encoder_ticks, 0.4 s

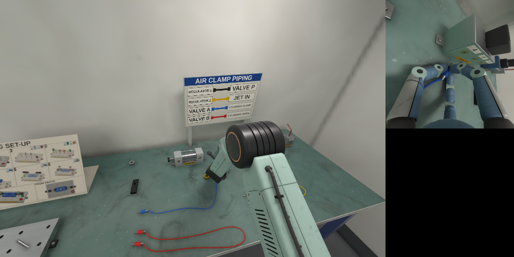R joints 1 42 106 50 -40 39, 626 -140 873, 67 -51 -54, -31 -85 41, 9, tips 0 -13 146, 8 4 144, -12 9 146. Torso joints 260. Base. Head -13 33. Camera 60 189 1528, 81 -19 -55, -23 -97 0
2064,2528,3249,2622,1598,2492,9,0,-13,146,8,4,144,-12,9,146,260,0,0,2048,1896,2429

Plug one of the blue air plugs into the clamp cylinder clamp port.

2064,2492,3259,2646,1615,2461,0,0,-10,145,10,5,145,-10,5,145,260,0,0,2048,1896,2429
